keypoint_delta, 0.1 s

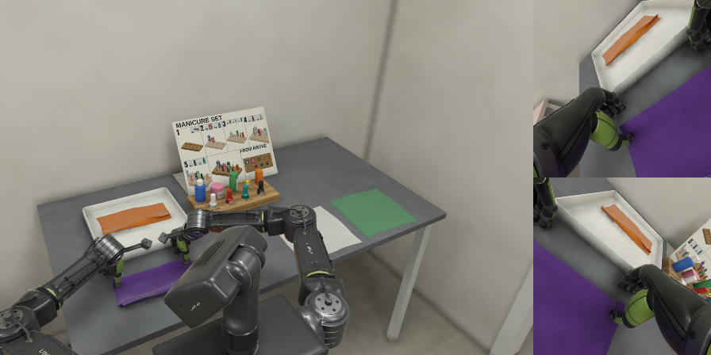R -235 951 1066, 0 100 0, -57 0 82, 46, tips 15 16 125, 21 77 125, 4 77 125, -13 78 122, -28 80 109. L -414 950 958, -1 100 1, 46 1 -89, 46, tips 15 -17 124, 21 -77 125, 4 -77 125, -13 -77 122, -28 -80 109. Base. Camera 967, 2 51 86, 100 -5 0

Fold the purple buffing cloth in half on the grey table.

R501501499502501496497500504t500500500i500500500m500500500r500500500l500500500 L502500498t500500500i500500500m500500500r500500500l501501500 B500500500
